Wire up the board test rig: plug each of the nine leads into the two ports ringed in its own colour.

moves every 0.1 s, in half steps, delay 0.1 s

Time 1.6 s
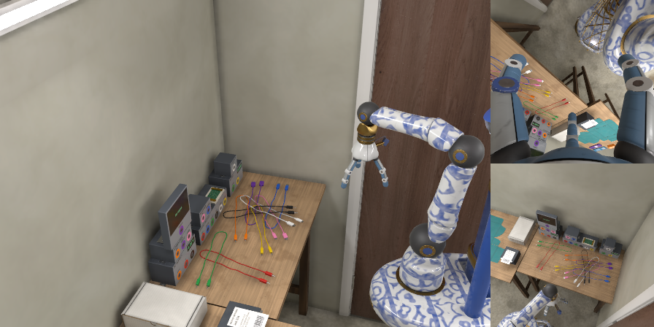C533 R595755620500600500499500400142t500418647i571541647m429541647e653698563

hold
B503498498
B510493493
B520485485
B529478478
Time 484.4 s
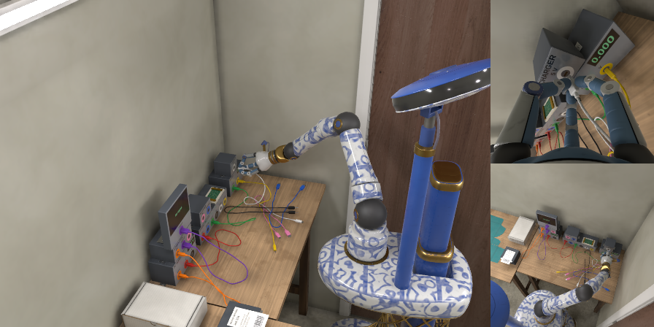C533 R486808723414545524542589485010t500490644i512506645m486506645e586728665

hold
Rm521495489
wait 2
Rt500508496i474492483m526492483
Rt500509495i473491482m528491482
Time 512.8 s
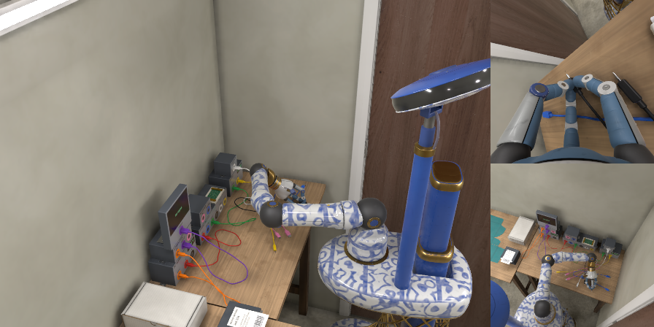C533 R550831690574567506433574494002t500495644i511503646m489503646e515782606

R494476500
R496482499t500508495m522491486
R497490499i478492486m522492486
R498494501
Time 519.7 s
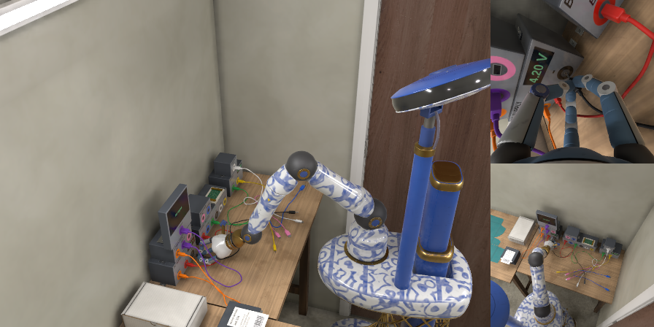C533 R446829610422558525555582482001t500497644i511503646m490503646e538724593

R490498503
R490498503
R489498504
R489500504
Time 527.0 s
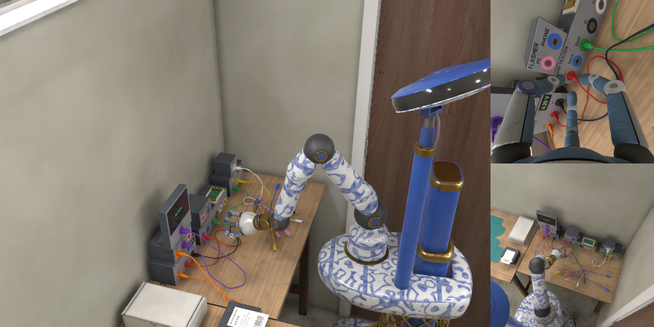C533 R475814636427545552536589474027t500479647i518510647m481510647e552711598

R562504608493550492500
R564504608491548492500
R564504608492548494500
R563504612492548494500
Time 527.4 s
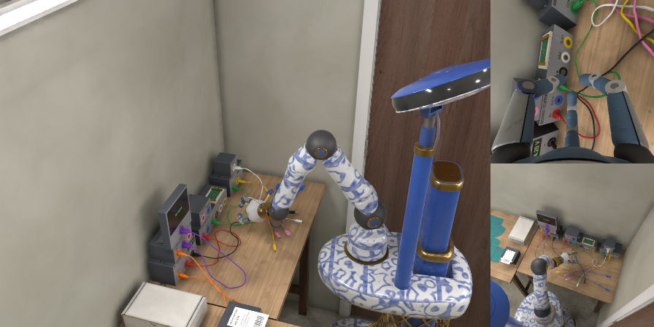C533 R489815658450552570530586458027t500479647i518510646m481510647e554710602

R562506610492548496500e487508519
R562506610491548497500
R562504608491550497500
R560504609491550497500
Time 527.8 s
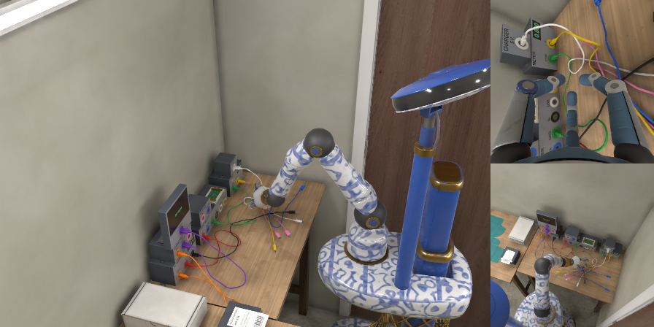C533 R503816681477557579515582445027t500479647i518510646m481510647e552711607

R560504611489548499500
R559506607489546499500
R553512594492542501500
R544520578492536501500
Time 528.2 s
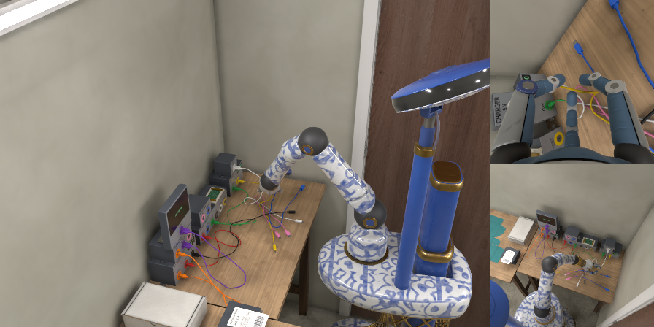C533 R517817704506564577495577437027t500479647i518510646m481510647e549715617

R531526559494528502500
R522528543496520501500
R512524524
R506518513
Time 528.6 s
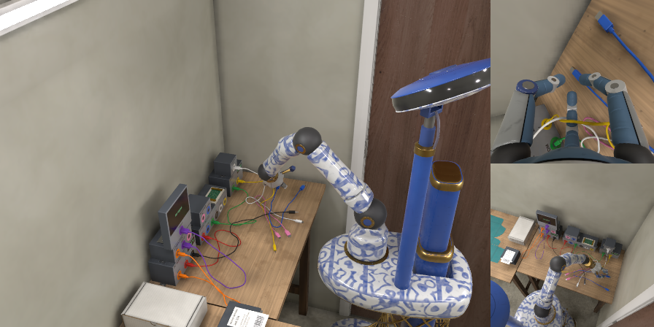C533 R525822717521567571481574436027t500479647i518510646m481510647e545721627

R503510503
hold
R500500500
hold
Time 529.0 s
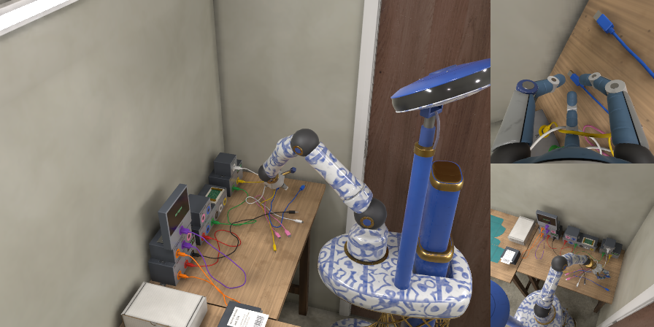C533 R526825719522567571480574436027t500479647i518510646m481510647e544723628

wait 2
R499510509
R497518518
R495522523
R497522522
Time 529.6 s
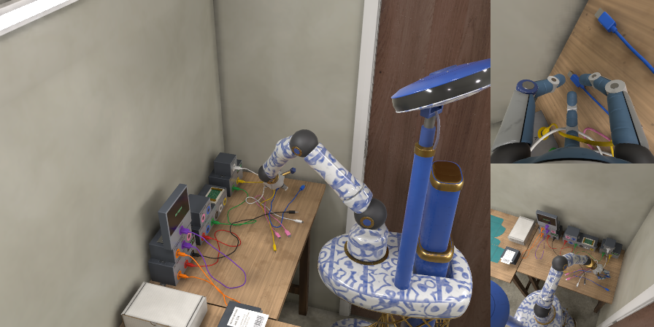C533 R526827720522567571481574436027t500479647i518510646m481510647e543725630

R499522517
R501520510
R501516504
R500512500
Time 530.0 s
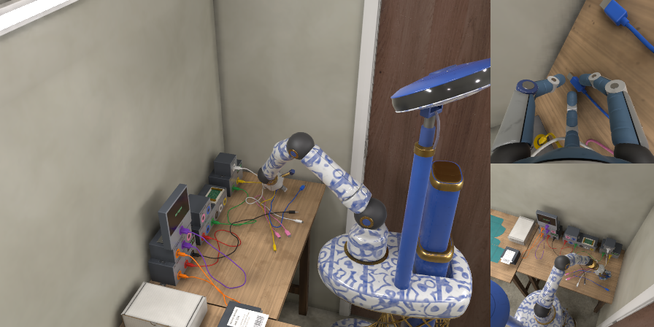C533 R525831724522567571481574436027t500479647i518510646m481510647e540729633

R500506500
Rm500501500
Ri500502501m500502500
Rm500503500
Rt500503500i498501501m503501501
R500504500t500505500i496500501m504500501
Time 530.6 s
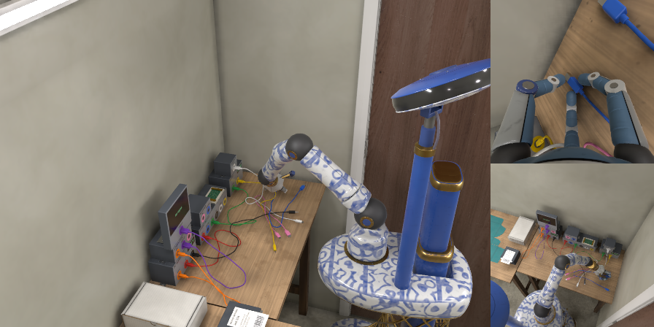C533 R526833724521567571481574436025t500479647i518509646m481509646e540730633

R500506500t500505500i496499500m504499500
R501508502t500505500i495499500m505499500
Rt500505500i495500500m505499500
R501506502t500505500i496500501
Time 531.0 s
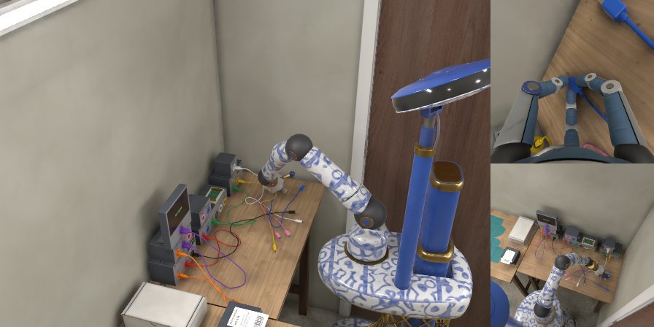C533 R525833724521567571480574436014t500485647i514505646m486505646e539731633

R500506500t500505500i500503501m500503501
R501506502t500505500m499504500
R501506502t500505500
Rt500503498i494500498m506500498
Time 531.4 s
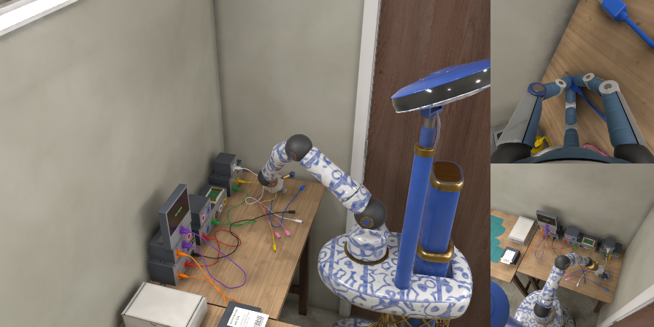C533 R525833724521567571480574436010t500490647i514504646m486504646e539731633

Rt500508495i487496495m513496495
Rt500505497i490498497m510498497
Rt500506497i490498497m510498497
Rt500507497i489498496m511498496
Rt500508496i488497495m512497495
R503498501i487497494m513496494
R502490499t500509495i486496493m514496493
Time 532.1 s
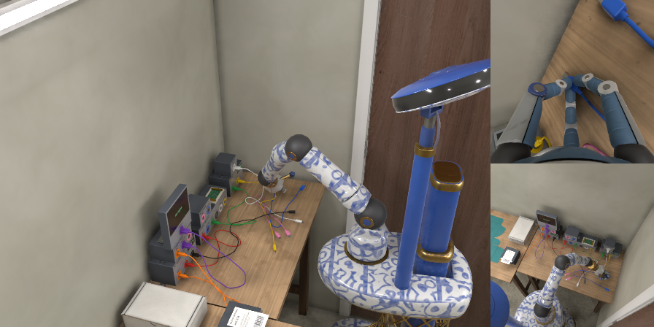C533 R525834724521567571481574436007t500491646i513503646m488503646e539731633

R499482498t500509495i485495492m515495492
R498474494t500508495i484494491m516494491
R498470494t500508495i483494490m517493490
R498470492t500509495i482493489m518493489
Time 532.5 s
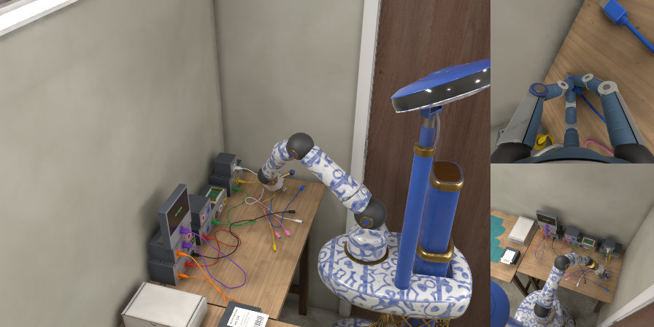C533 R525830724521567571481574436005t500495644i512503646m488504646e541728632

R498474494t500509495i481493489m519492489
R499482496t500510495i480492488m520492488
R499490498t500510494i479491487m521491487
Rt500511494i478491487
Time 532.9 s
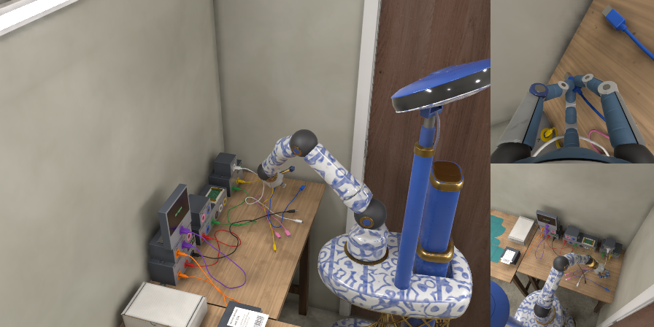C533 R525825722521567571481574436004t500496644i512503646m488504646e543725631

R500498500
R500498500
hold
hold
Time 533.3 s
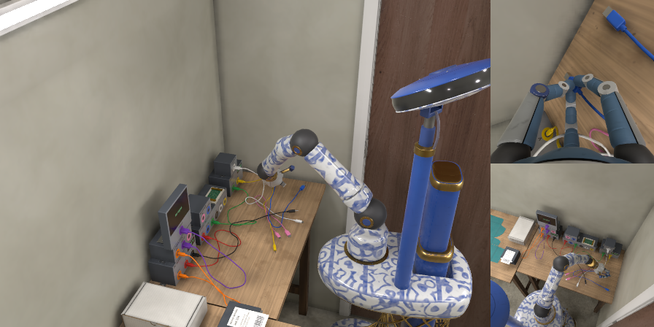C533 R525825722521567571481574436004t500496644i512504646m488504646e544725631

R510506499
R520512498
R524520497
R526524496
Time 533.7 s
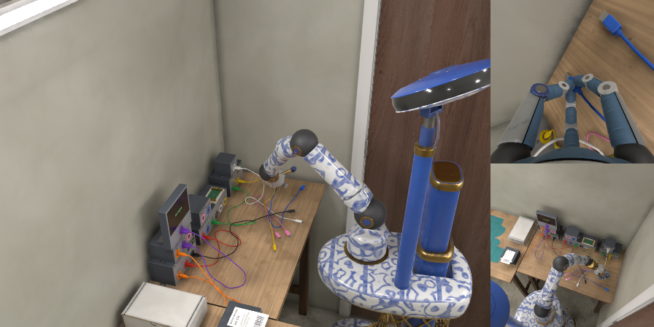C533 R527826722521567571481574436004t500496644i512504646m488504646e543725630

R523524499
R516522499
R508518499
R504514499t500510494i479491487
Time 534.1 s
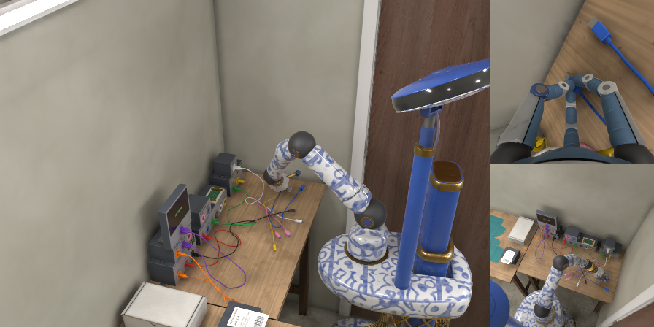C533 R531831722521567571480574436004t500496644i512504646m488504646e541727630

Rt500503497i486495491m514495491
R500502500t500489501i499503497m501503497
Rt500479503i509509500m491508500
Rt500478503i511510501m489510501
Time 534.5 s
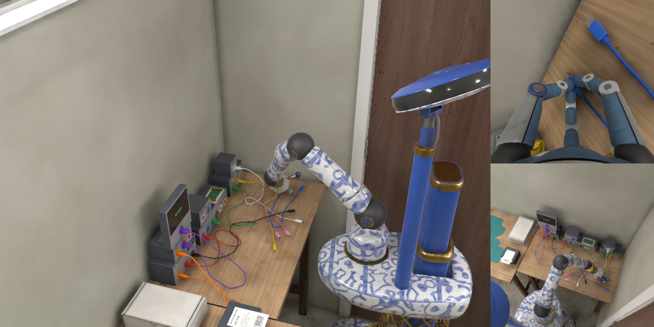C533 R532833721521567571481574436006t500494644i513504646m487504646e540728630

Rt500486502i511509502m489509502
Rt500495500i507505501m494505501
Ri505505501m496504501
Ri505504501
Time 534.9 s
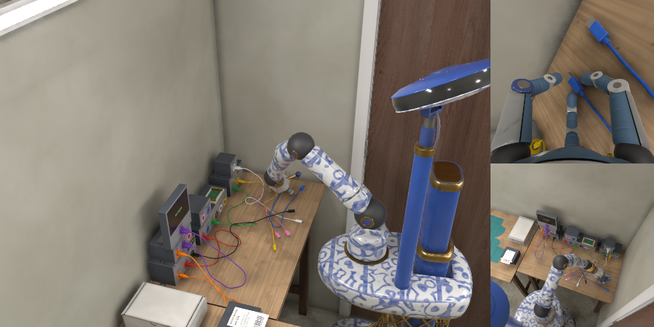C533 R532832722521567571480574436034t500474646i522511646m478512646e541728630

Ri504505501
Ri504505502m496504502
Ri504505502
hold
R497502497i504505502m496504502
R494500494m496505502
R487496485i503506502m497505502
R482494476
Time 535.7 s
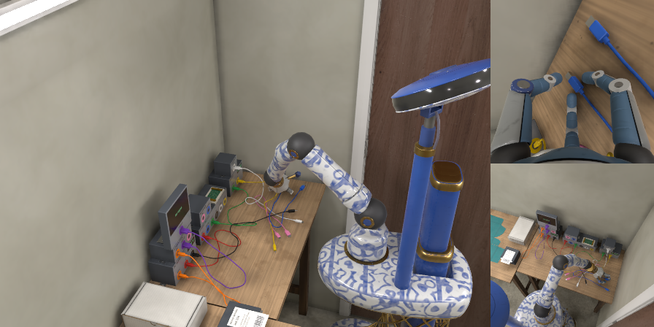C533 R531832721521567571480574436037t500474646i524512646m477512647e541727630

R479492467
R479492460i500503500
R481492460i499501500m501499499
R485492465i498497499m502497499
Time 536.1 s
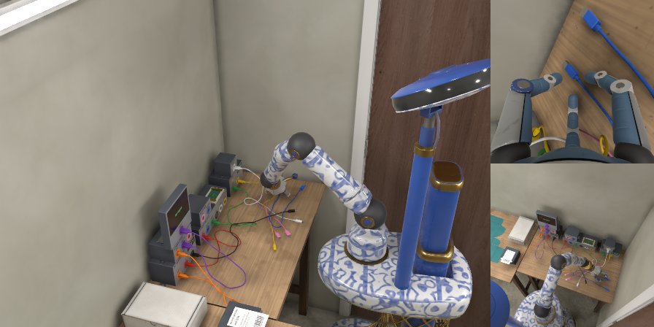C533 R527830715521567571481574436042t500474646i526517648m475517648e541726626

R492494473i497496499
R495496483i498496499m502498499
hold
hold
